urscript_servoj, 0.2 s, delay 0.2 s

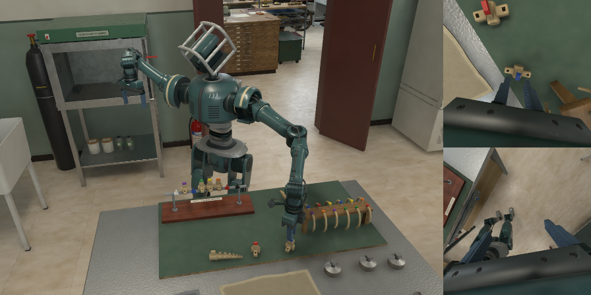R joints 0 119 32 123 -48 98 -136, 289 -300 415, 0 0 -100, 0 -100 0, 110. L joints 71 68 -84 52 91 -77 -106, 455 610 93, 0 0 -100, -100 -1 0, 28. Torso joints 496. Base. Camera 1482 947 1079, -74 -46 -49, -51 86 -3
servoj([0.0019, 2.0705, 0.5649, 2.1442, -0.8443, 1.7065, -2.3679]) # right
rq_move(0) # right
servoj([1.2408, 1.1789, -1.4589, 0.9024, 1.5892, -1.3413, -1.8488]) # left
rq_move(190) # left
set_torso([0.496])
set_base([0.000, 0.000, 0.0000])

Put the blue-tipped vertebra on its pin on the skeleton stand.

servoj([0.0007, 2.0702, 0.5643, 2.1453, -0.8455, 1.7050, -2.3676]) # right
servoj([1.2380, 1.1589, -1.5252, 0.8813, 1.6302, -1.2868, -1.8515]) # left
set_base([0.000, 0.000, 0.0003])
